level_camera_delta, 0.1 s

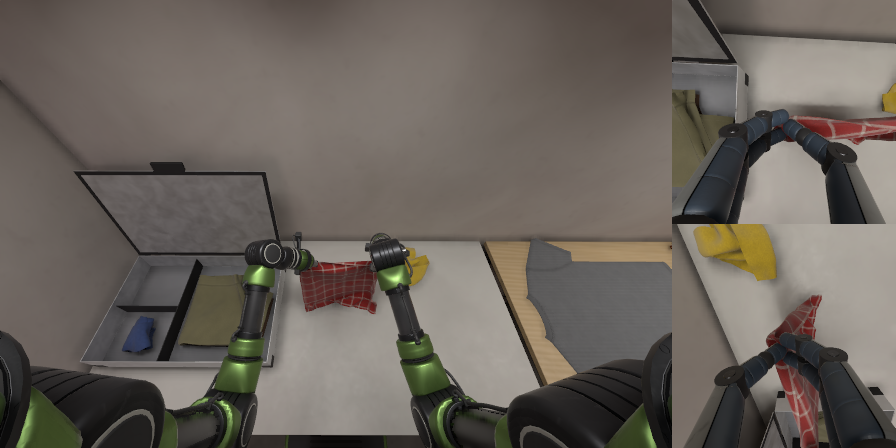R 134 756 420, 0 99 12, -11 12 -99, 0, tips 0 -6 146, 12 4 148, -12 5 148. L -108 756 418, 1 92 40, 100 1 -5, 0, tips 0 8 145, 12 -3 147, -12 -4 147. Base. Head 0 52. Camera 1012, 0 79 62, 100 0 0

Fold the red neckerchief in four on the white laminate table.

R498459512502499500500t500515493i500488494m500487494 L489459509508497500500t500487494i500511495m500509496 B500500500
